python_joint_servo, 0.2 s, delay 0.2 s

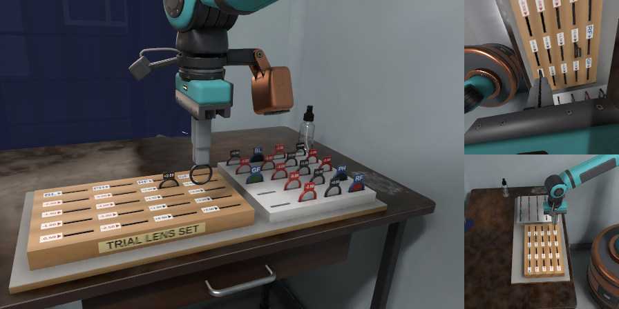R joints -16 -6 113 -1 72 106, 564 145 138, 0 -1 -100, 100 1 0, 2. Camera 68 317 338, 85 -39 -35, -40 -92 4
arm.servo_j([-0.284, -0.101, 1.980, -0.010, 1.260, 1.847])
arm.gripper.move(0.002)

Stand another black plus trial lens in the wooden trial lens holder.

arm.servo_j([-0.335, -0.095, 1.989, -0.002, 1.246, 1.895])
arm.gripper.move(0.000)
